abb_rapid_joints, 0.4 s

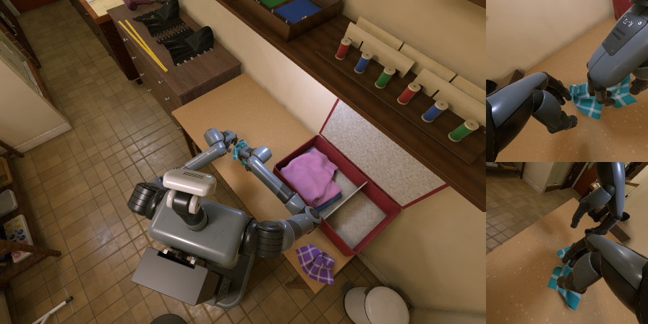R joints 32 38 -52 111 46 -59 6, 518 -4 62, 0 0 -100, 53 85 0, 30, tips 17 24 124, 26 70 125, 6 70 125, -13 40 67. L joints 19 24 -32 113 16 -80 30, 562 94 104, -1 -1 -100, -96 26 1, 34, tips 17 -22 123, 26 -72 124, 6 -72 124, -13 -40 67. Torso joints 658. Base. Camera -77 -187 1218, 45 15 -88, 32 -95 0
T_ROB_R: MoveAbsJ [32.4,38.2,-51.7,110.6,45.9,-59.2,5.6], vmax, fine, tool0;
T_ROB_R: g_MoveTo 30.2;
T_ROB_R: Set_thumb [17.0,23.6,123.7];
T_ROB_R: Set_index [25.6,70.2,124.7];
T_ROB_R: Set_middle [5.6,70.4,124.7];
T_ROB_R: Set_ring [-13.1,40.4,67.1];
T_ROB_L: MoveAbsJ [19.2,24.5,-32.0,112.7,15.8,-80.0,29.9], vmax, fine, tool0;
T_ROB_L: g_MoveTo 33.6;
T_ROB_L: Set_thumb [17.1,-21.8,123.2];
T_ROB_L: Set_index [25.8,-71.7,124.5];
T_ROB_L: Set_middle [5.6,-72.1,124.4];
T_ROB_L: Set_ring [-13.1,-40.3,66.7];
Set_torso [658.5];
Set_base [0.0,0.0,0.0];

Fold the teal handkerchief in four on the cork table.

T_ROB_R: MoveAbsJ [32.0,37.8,-52.1,109.5,45.4,-58.2,5.0], vmax, fine, tool0;
T_ROB_R: g_MoveTo 25.8;
T_ROB_R: Set_thumb [17.0,27.1,123.2];
T_ROB_R: Set_index [25.6,68.2,124.8];
T_ROB_R: Set_middle [5.6,68.4,124.2];
T_ROB_R: Set_ring [-13.1,40.5,67.4];
T_ROB_L: MoveAbsJ [19.1,24.5,-32.0,112.8,15.8,-80.0,29.9], vmax, fine, tool0;
T_ROB_L: g_MoveTo 33.5;
T_ROB_L: Set_thumb [17.1,-21.7,123.1];
T_ROB_L: Set_index [25.9,-71.4,124.6];
T_ROB_L: Set_middle [5.6,-72.5,124.7];
T_ROB_L: Set_ring [-13.1,-40.3,66.8];
